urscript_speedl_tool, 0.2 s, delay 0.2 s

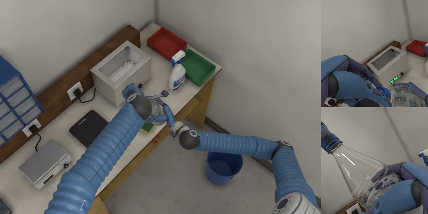R -69 1208 685, -97 15 17, 12 -31 94, 82, tips 13 -5 145, 22 96 143, 5 87 143, -11 93 138. L -65 1065 657, 22 94 27, 59 9 -80, 17, tips 16 -17 145, 16 -61 142, 6 -37 73, -9 -33 60. Camera 2272, 0 86 51, 100 -1 0

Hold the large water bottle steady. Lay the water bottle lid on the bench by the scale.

speedl(in_tool([-0.001, 0.002, -0.006, 0.00, 0.00, 0.00]), a=5) # right
rq_move(108) # right
set_thumb([0.000, 0.000, 0.000]) # right
set_index([0.000, 0.000, 0.000]) # right
set_middle([0.000, 0.000, 0.000]) # right
set_ring([0.000, 0.000, 0.000]) # right
speedl(in_tool([0.004, 0.005, 0.001, -0.02, 0.02, -1.82]), a=5) # left
rq_move(253) # left
set_thumb([0.000, 0.000, 0.000]) # left
set_index([0.000, 0.000, 0.000]) # left
set_middle([0.000, -0.003, -0.008]) # left
set_ring([0.000, -0.008, -0.002]) # left
